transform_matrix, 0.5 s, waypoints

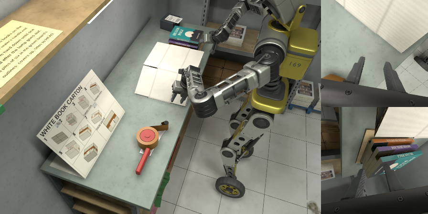R 409 -289 130, 55 -52 -66, 80 56 22, 41. L 407 219 87, 30 7 -95, -85 -43 -30, 42. Base. Camera 128 1109 1082, 26 -61 -75, -92 -39 0
right matrix: -0.256 0.797 0.547 0.409 0.645 0.563 -0.517 -0.289 -0.720 0.220 -0.658 0.130; gripper: 0.041
left matrix: 0.428 -0.853 0.299 0.407 -0.901 -0.427 0.073 0.219 0.065 -0.301 -0.951 0.087; gripper: 0.042
base: 0.000 0.000 0.000

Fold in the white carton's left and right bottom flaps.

right matrix: -0.333 0.478 0.813 0.359 0.726 0.680 -0.103 -0.250 -0.602 0.556 -0.573 0.092
left matrix: 0.331 -0.585 0.740 0.357 -0.874 -0.486 0.006 0.162 0.357 -0.649 -0.672 0.080
